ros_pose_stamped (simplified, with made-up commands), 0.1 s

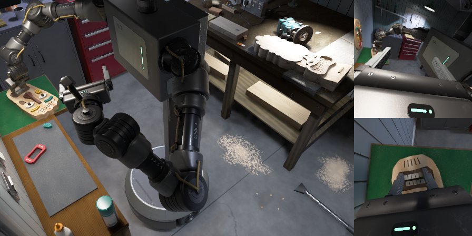R 522 -647 53, 19 -52 -84, -94 -33 -1, 48. L 359 131 549, -35 -94 -7, -93 34 12, 110. Base. Camera 534 790 1056, -42 -53 -74, -79 61 0
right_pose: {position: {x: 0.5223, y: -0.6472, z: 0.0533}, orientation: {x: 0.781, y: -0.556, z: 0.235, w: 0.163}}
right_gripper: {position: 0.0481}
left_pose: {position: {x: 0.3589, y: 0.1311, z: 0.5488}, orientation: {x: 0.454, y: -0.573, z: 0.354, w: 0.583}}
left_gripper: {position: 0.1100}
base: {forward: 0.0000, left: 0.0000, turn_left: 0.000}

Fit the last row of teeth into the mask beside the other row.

right_pose: {position: {x: 0.5225, y: -0.6473, z: 0.0506}, orientation: {x: 0.782, y: -0.555, z: 0.233, w: 0.162}}
right_gripper: {position: 0.0381}
left_pose: {position: {x: 0.3594, y: 0.1310, z: 0.5486}, orientation: {x: 0.454, y: -0.573, z: 0.354, w: 0.583}}
